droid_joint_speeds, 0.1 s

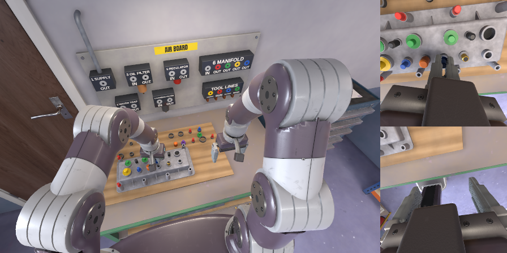R joints 10 6 17 126 0 31 -10, 338 -238 251, 0 0 -100, 0 -100 0, 94. L joints -21 32 36 85 -4 19 10, 463 36 118, 14 -3 -99, -26 -97 0, 11. Torso joints 778. Base. Camera 17 -19 850, 63 -15 -76, -23 -97 0

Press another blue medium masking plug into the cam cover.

[0.00, -0.01, 0.00, 0.01, 0.00, 0.00, 0.00, 0.00, 0.00, -0.01, 0.02, 0.03, -0.01, -0.03, 0.01, 1.00, 0.000, 0.000, 0.000, 0.00]
